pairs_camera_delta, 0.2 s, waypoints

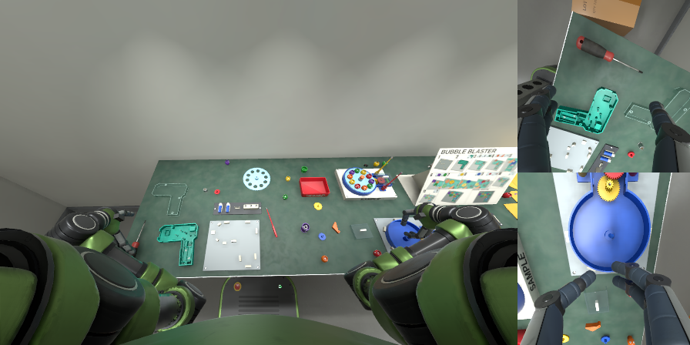R 607 227 705, 1 63 78, 8 78 -63, 22, tips 0 -20 145, 12 19 147, -12 19 147. L -481 221 642, 0 57 82, -34 -77 54, 126, tips 0 75 145, 12 -74 147, -12 -74 147. Base. Head 0 54. Camera 1565, 0 -58 -81

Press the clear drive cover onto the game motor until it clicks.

R: position x=-65 y=-7 z=+4 rotation rx=-1.0 ry=+0.4 rz=+0.5 grip=-1 thumb thumb_x=+0 thumb_y=-1 thumb_z=+0 index index_x=+0 index_y=+0 index_z=+0 middle middle_x=+0 middle_y=+0 middle_z=+0 | L: position x=+0 y=+0 z=+0 | base forward=+0 left=+0 turn_left=+0.0
